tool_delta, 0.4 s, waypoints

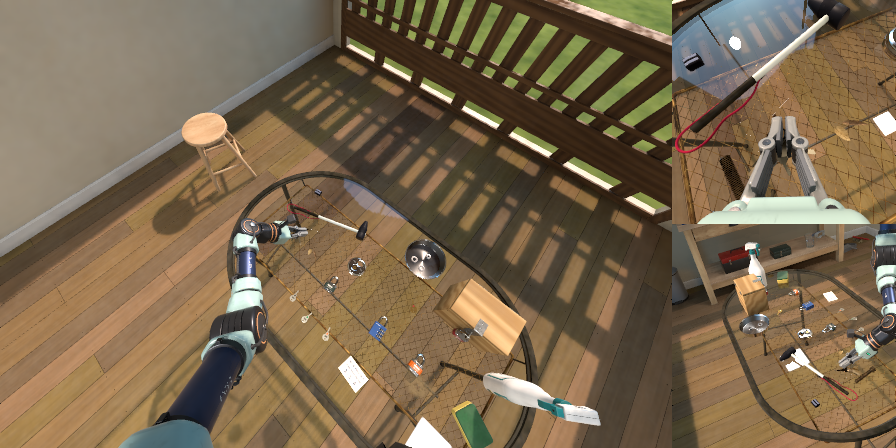R -130 817 322, 64 71 29, 41 1 -91, 3. Base. Camera 842, 0 92 40, 100 0 0

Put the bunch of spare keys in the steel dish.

R509503494499501499497 B500500500
